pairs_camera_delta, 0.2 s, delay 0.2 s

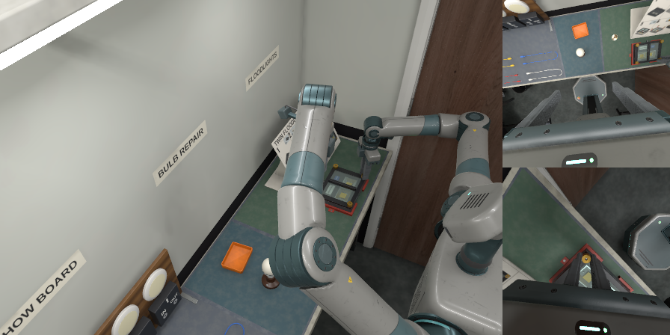R 482 30 1741, 6 71 70, 13 69 -71, 21. L 156 41 1054, 6 71 70, 49 -63 60, 128. Base. Camera 1329, -6 -71 -71

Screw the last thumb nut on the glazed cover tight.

R: position x=+0 y=+0 z=+0 rotation rx=-0.1 ry=-0.7 rz=-0.7 grip=+15 | L: position x=+0 y=+0 z=+0 rotation rx=+0.1 ry=+0.0 rz=+0.0 | base forward=+0 left=+0 turn_left=+0.0
